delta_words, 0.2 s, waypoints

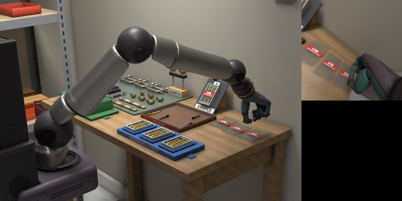R 318 605 1502, 1 100 0, 78 -1 62, 1, tips 17 35 106, 18 59 108, 7 43 74, -10 40 66, -22 39 59. Base. Camera 653, -1 32 95, 100 4 0

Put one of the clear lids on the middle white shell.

R down 1 away 1 tipaway 0 close 1t500501500i500500500m500500500r500500500l500500500 B500500500
